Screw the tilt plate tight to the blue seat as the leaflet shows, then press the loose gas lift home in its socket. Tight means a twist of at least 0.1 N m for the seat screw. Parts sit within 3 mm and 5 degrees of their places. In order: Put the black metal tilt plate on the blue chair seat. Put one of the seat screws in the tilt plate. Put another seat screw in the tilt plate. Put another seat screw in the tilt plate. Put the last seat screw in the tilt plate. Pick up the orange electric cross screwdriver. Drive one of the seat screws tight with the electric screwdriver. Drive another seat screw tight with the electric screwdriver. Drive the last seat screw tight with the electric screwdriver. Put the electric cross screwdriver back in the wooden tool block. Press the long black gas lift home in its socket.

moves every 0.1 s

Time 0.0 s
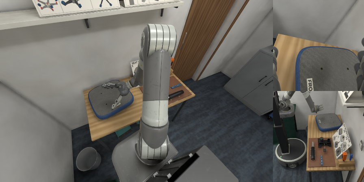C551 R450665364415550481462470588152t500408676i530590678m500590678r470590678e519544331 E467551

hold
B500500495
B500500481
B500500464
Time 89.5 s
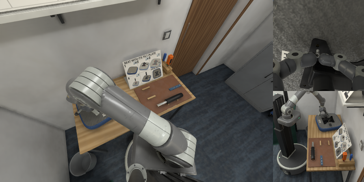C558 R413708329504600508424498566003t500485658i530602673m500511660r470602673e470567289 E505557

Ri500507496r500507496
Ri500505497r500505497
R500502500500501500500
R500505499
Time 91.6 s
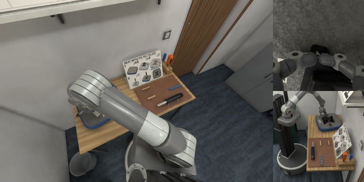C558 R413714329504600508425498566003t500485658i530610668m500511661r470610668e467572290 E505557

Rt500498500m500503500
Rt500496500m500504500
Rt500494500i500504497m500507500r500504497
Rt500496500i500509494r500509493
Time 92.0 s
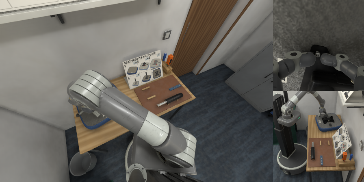C558 R413714329504600508425498566010t500482658i530610667m500515661r470611668e467571290 E505557

Rt500498500i500510493m500504499r500511492
Ri500509493m500501499r500509493
Ri500506495r500506495
Ri500505496
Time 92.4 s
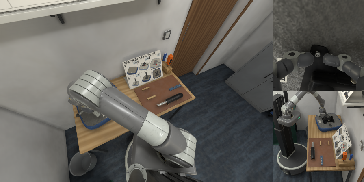C558 R413714329504600508425498566015t500480658i530621659m500518660r470622660e467571290 E505557

Rr500503497
hold
Rr500504496
hold
R501499499t500498500m500503500
R502495499
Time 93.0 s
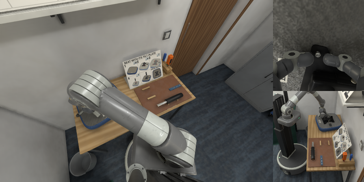C558 R413714328504600508425498566017t500479658i530625657m500519660r470622660e467571290 E505557

R504488499m500502500
R509477496
R515468493500501500500
R522461490500502500500
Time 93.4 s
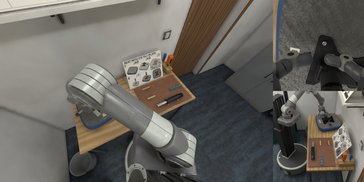C558 R418702326504600509426497567019t500478658i530625657m500520660r470622660e472563288 E505557

R527458489499503500500
R530456488499503500500
R531456487499503500500
R532459488499503499500
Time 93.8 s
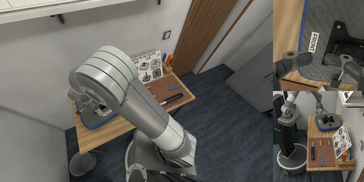C558 R431683321502600508429496570019t500478658i530625657m500520660r470622660e487546281 E505557

R534463492499503499500
R538472499499503499500
R543481505499503499500
R547490512499503500500
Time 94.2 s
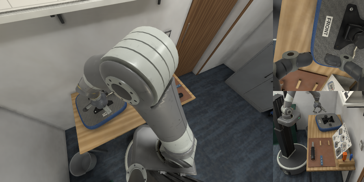C558 R449672321502600507432496573019t500478658i530625657m500520660r470622660e503534276 E505557

R549496517499503500500e524489498
R551499520
R551500520500502499500
R551500520500503500500
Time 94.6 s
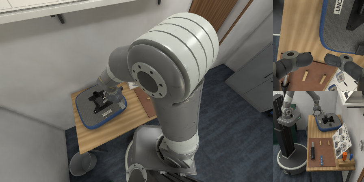C558 R471672330502600507434496575019t500478658i530625657m500520660r470622660e514530276 E505557

R552500519499504500500
R552500519
R551500520500503500500
R550500520500503500500
